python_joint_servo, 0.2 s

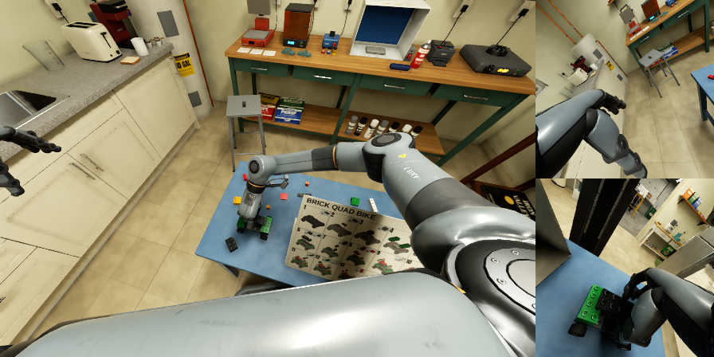R joints 66 33 -97 74 -58 61 70, 397 10 73, 1 0 -100, -82 57 -1, 15, tips 17 25 108, 26 66 109, 6 45 64, -14 43 56. L joints -5 55 39 128 65 -98 12, 434 472 413, 1 0 -100, -100 0 -1, 96, tips 17 13 122, 29 -106 123, 6 -107 125, -18 -107 121. Torso joints 734. Base. Head -7 55. Camera 122 -8 719, 57 -7 -82, -13 -99 0
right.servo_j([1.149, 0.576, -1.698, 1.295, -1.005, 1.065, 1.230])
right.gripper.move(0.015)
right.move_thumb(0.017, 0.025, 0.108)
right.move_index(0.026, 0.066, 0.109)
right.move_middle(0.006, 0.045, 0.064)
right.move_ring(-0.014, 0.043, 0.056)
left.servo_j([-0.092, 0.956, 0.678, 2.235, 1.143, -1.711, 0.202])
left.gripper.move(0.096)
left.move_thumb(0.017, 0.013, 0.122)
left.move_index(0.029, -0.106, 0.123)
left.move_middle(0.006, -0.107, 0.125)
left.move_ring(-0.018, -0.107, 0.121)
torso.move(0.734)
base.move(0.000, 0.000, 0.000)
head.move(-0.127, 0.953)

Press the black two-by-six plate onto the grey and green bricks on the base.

right.servo_j([1.141, 0.558, -1.702, 1.273, -1.006, 1.061, 1.221])
right.gripper.move(0.000)
right.move_thumb(0.019, 0.036, 0.103)
right.move_index(0.025, 0.053, 0.103)
right.move_middle(0.006, 0.045, 0.063)
